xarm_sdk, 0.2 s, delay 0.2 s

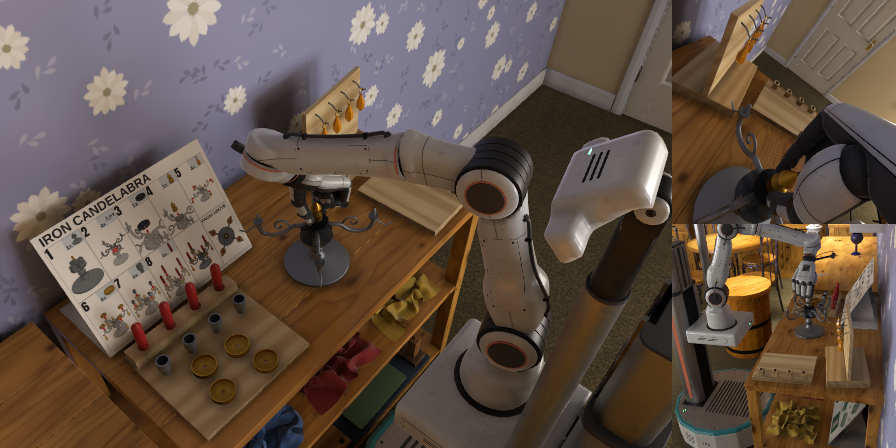R 557 0 174, -1 -1 -100, -8 -100 1, 10, tips 20 44 177, 23 87 178, 9 63 99, -14 58 88, -30 58 79. Base. Camera -103 727 1154, 44 -53 -72, -76 -65 1
arm.set_servo_cartesian([556.6, 0.3, 174.2, 179.2, 0.8, -4.4])
arm.set_gripper_position(60)
arm.move_thumb(19.6, 44.2, 176.7)
arm.move_index(22.9, 87.2, 178.2)
arm.move_middle(9.4, 62.8, 99.2)
arm.move_ring(-13.9, 58.0, 88.4)
arm.move_little(-30.3, 58.0, 78.8)
base.move(0.0, 0.0, 0.0)

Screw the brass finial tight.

arm.set_servo_cartesian([556.7, 0.3, 174.5, 179.2, 0.8, -4.4])
arm.set_gripper_position(97)
arm.move_thumb(15.5, 40.7, 176.7)
arm.move_index(28.2, 90.9, 178.3)
arm.move_middle(9.4, 62.7, 98.4)
arm.move_ring(-14.1, 58.0, 88.1)
arm.move_little(-30.5, 58.1, 77.9)
